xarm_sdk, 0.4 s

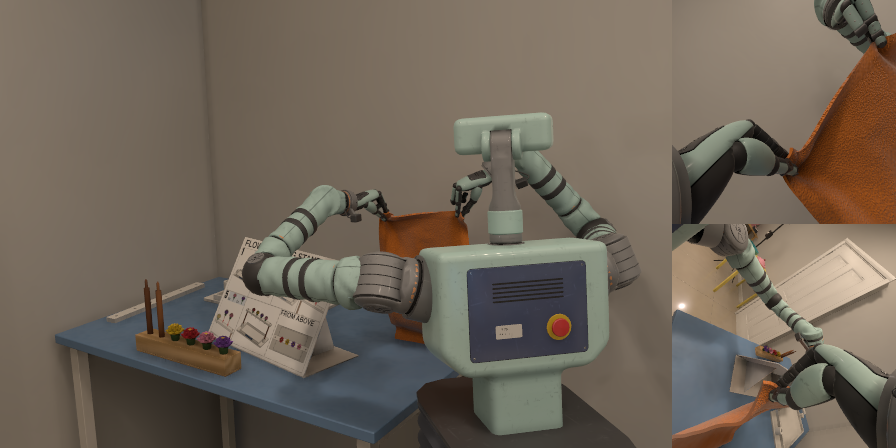R 421 -44 393, 25 20 -95, 1 98 21, 0, tips 13 32 105, 14 43 105, 5 38 53. L 582 99 364, 31 -61 -73, -38 63 -68, 0, tips 12 -35 106, 13 -48 107, 5 -38 52. Base. Camera -1205 565 746, 96 -18 -21, -19 -98 -2
right.set_servo_cartesian([420.9, -44.3, 393.4, 167.3, 13.9, 176.1])
right.set_gripper_position(0)
right.move_thumb(12.7, 32.4, 105.1)
right.move_index(14.0, 42.9, 105.4)
right.move_middle(5.4, 37.8, 52.6)
left.set_servo_cartesian([582.1, 99.1, 363.6, -137.1, -2.0, -150.6])
left.set_gripper_position(0)
left.move_thumb(12.3, -35.2, 105.7)
left.move_index(13.5, -48.1, 106.7)
left.move_middle(5.3, -38.3, 52.3)
base.move(0.0, 0.0, 0.0)

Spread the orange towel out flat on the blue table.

right.set_servo_cartesian([378.6, 0.0, 356.6, 169.9, 13.2, 184.9])
right.move_thumb(14.8, 54.6, 94.5)
right.move_index(17.7, 20.7, 94.1)
right.move_middle(5.4, 37.8, 52.5)
left.set_servo_cartesian([538.6, 144.0, 329.2, -142.5, -1.3, -151.1])
left.move_thumb(15.5, -61.0, 95.2)
left.move_index(18.4, -20.0, 94.5)
left.move_middle(5.3, -38.2, 52.1)
base.move(0.1, 0.0, 0.0)
